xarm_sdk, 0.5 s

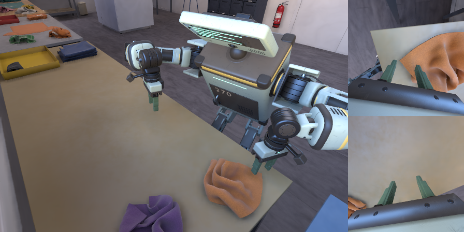R 469 -200 134, 1 0 -100, -45 -89 -1, 54. L 411 282 45, 6 -3 -100, 87 -48 6, 49. Base. Camera 952 337 626, -60 -52 -61, -66 75 0
right.set_servo_cartesian([469.4, -199.9, 134.1, -179.6, -0.6, -27.0])
right.set_gripper_position(420)
left.set_servo_cartesian([411.4, 281.7, 45.5, 176.3, 0.1, 61.1])
left.set_gripper_position(380)
base.move(0.0, 0.0, 0.0)

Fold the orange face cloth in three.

right.set_servo_cartesian([469.4, -199.8, 134.1, -179.7, -0.6, -27.0])
left.set_servo_cartesian([411.4, 281.8, 18.2, 177.2, -0.1, 61.3])
base.move(0.0, -0.1, 0.0)
